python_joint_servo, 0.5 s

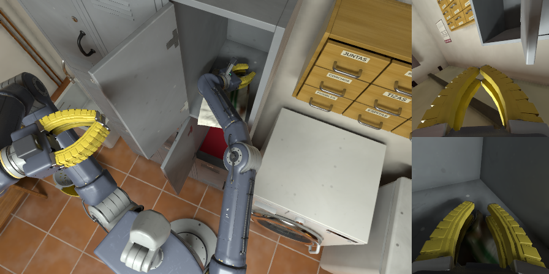R joints 108 -22 -118 47 -150 89 72, 824 172 1247, 89 -28 -36, -30 -95 -1, 26. L joints 158 45 -49 115 134 -117 -85, 193 178 1763, 90 -43 3, 42 89 17, 0. Camera 132 -128 2229, 31 25 -92, 60 -80 -1
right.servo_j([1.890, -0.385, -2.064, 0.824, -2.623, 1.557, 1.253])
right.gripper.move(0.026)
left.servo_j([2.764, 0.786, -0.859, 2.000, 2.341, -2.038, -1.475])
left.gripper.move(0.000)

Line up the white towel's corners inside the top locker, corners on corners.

right.servo_j([1.887, -0.388, -2.063, 0.818, -2.625, 1.555, 1.259])
right.gripper.move(0.008)
